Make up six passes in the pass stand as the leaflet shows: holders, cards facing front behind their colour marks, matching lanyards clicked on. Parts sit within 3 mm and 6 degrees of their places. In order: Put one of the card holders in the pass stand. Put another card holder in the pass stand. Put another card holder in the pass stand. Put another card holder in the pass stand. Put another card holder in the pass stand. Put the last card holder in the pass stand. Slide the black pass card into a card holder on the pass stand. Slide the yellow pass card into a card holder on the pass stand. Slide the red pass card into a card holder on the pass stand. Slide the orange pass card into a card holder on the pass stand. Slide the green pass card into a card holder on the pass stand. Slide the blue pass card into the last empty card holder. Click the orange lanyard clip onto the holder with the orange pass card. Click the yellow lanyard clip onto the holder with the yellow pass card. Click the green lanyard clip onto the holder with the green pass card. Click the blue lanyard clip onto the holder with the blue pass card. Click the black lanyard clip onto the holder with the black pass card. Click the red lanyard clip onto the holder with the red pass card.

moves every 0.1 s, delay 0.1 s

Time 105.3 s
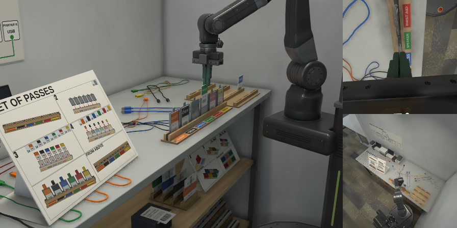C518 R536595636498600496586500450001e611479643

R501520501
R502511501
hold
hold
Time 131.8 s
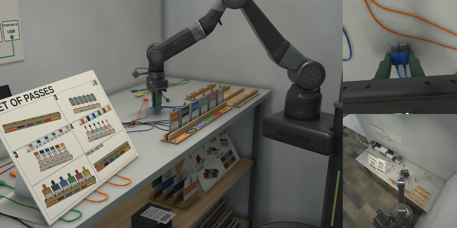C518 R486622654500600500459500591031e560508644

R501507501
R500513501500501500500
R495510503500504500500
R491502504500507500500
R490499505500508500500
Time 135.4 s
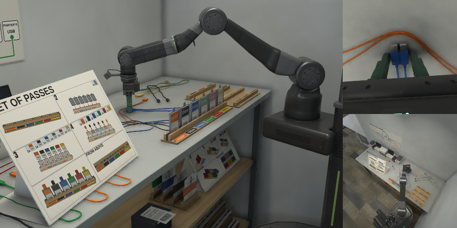C518 R457627661500600500490500600040e542532647

R503475504501497500500
R505478510502491500500
R506489517504485500500
R507495520505483499500
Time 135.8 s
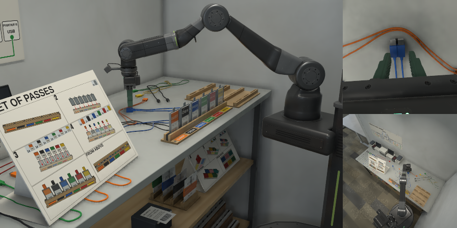C518 R458619663500600502483498599034e544528648

R508496520505483498500
R508496520505483498500
R508496520505483498500
R508496520505483498500
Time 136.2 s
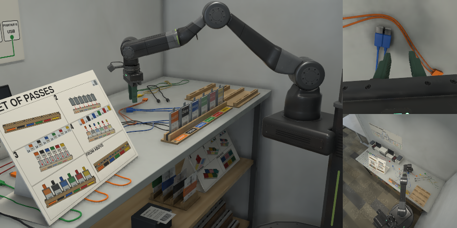C518 R461618673501600510455491589034e545525651

R508497520505483497500
R508498520504483497500
R507498520504483497500
R507497520504483496500
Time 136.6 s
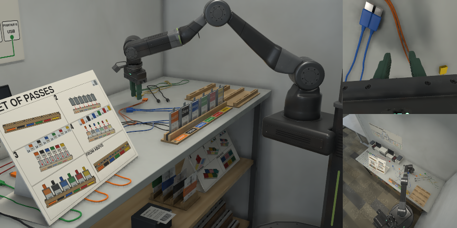C518 R463617682501599517433489574034e546524654

R508497519505483496500
R508498520505483496500
R508498520504483495500
R508499520504483494500
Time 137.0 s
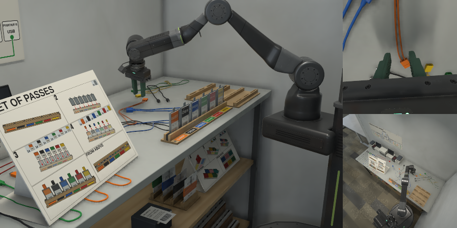C518 R466616691502597524416489553034e547523656

R508499520504484494500
R508499520504484494500
R507499519503484494500
R506501516503486495500
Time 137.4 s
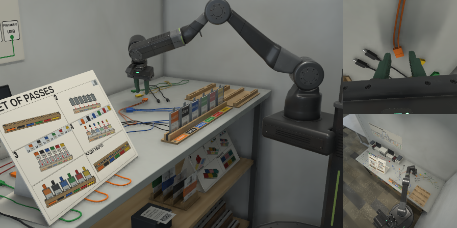C518 R469616700505595530404496529034e547523659

R505502512503489496500
R504501506501494497500
hold
hold
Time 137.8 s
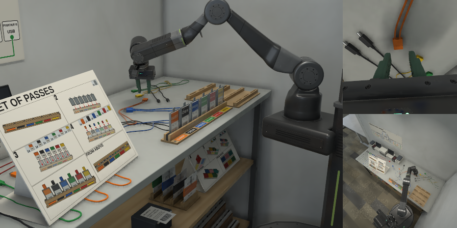C518 R470617704506594533401501516034e547524660

hold
R502507498501501501500
R503516496501502501500
R502519496
R502516499
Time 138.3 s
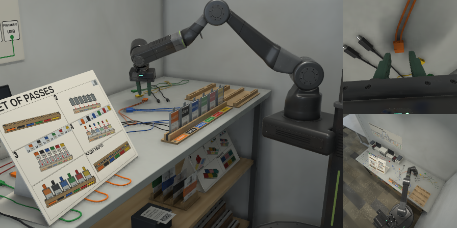C518 R471622703506594534402500517034e546526660

R502509500
R501502500
hold
hold
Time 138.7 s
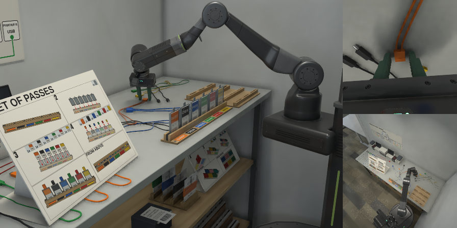C518 R471626703506594534402500518034e545527660

R502499500500500500466
hold
hold
hold
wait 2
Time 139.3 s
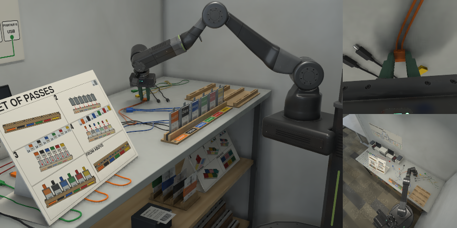C518 R471626703506594534402500518020e545527660

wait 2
R497488496502503503500
R493478492504507506500
R490474487505510508500
R489476483506513510500
